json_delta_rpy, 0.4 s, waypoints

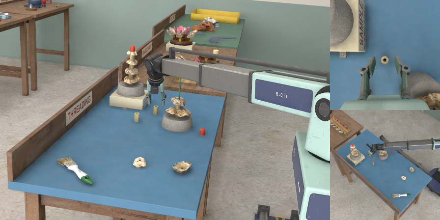R 697 -793 59, 3 -44 -90, -100 -5 0, 50. Base. Camera 300 1162 730, 17 -93 -33, -98 -20 7

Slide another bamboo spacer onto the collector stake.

{"arm": {"position": {"x": 0.3, "y": -0.2, "z": -28.3}}, "base": {"forward": 0.0, "left": 0.1, "turn_left": 0.0}}
